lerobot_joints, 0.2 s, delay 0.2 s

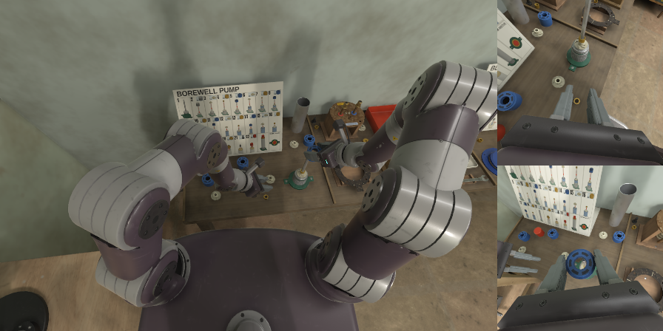R joints 27 17 41 111 108 39 13, 438 -234 260, 57 38 -73, 57 -82 1, 51. L joints -25 23 78 71 131 37 9, 375 -73 132, 25 -62 -74, -93 -37 0, 29. Torso joints 816. Base. Head -1 60. Camera 9 -2 915, 50 -1 -87, -2 -100 0
{"right_j1.pos": 27.4, "right_j2.pos": 17.3, "right_j3.pos": 41.2, "right_j4.pos": 111.5, "right_j5.pos": 107.9, "right_j6.pos": 39.2, "right_j7.pos": 12.8, "right_grip.pos": 54, "left_j1.pos": -25.4, "left_j2.pos": 23.1, "left_j3.pos": 77.7, "left_j4.pos": 71.0, "left_j5.pos": 130.5, "left_j6.pos": 36.6, "left_j7.pos": 8.9, "left_grip.pos": 31, "t1.pos": 815.9, "forward.pos": 0.0, "left.pos": 0.0, "turn_left.pos": 0.0, "pan.pos": -0.9, "tilt.pos": 60.1}

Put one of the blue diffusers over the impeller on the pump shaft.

{"right_j1.pos": 25.2, "right_j2.pos": 21.1, "right_j3.pos": 43.1, "right_j4.pos": 106.8, "right_j5.pos": 111.7, "right_j6.pos": 39.3, "right_j7.pos": 10.8, "right_grip.pos": 50, "left_j1.pos": -25.4, "left_j2.pos": 23.1, "left_j3.pos": 77.8, "left_j4.pos": 71.1, "left_j5.pos": 130.6, "left_j6.pos": 36.7, "left_j7.pos": 8.8, "left_grip.pos": 31, "t1.pos": 815.9, "forward.pos": 0.0, "left.pos": 0.0, "turn_left.pos": 0.0, "pan.pos": -0.9, "tilt.pos": 60.1}
